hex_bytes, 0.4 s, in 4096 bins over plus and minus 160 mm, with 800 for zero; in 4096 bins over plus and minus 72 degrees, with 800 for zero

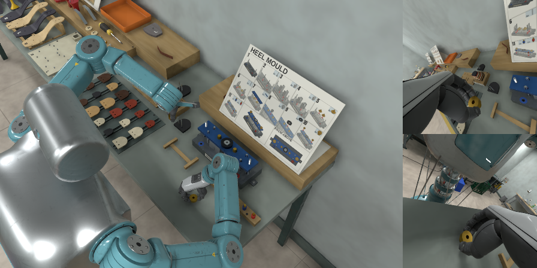R -34 1150 638, 0 100 0, -100 0 7, 22, tips 15 27 124, 24 64 125, 7 64 125. L -109 949 856, 0 100 0, 20 0 -98, 21, tips 15 -29 124, 25 -65 125, 6 -64 125. Base. Camera 1176, 0 78 63, 100 1 0

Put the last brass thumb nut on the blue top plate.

8027FD616800800800EBB800800800800800800800800800800800800800800800EF5800800800800800800800800800800800800
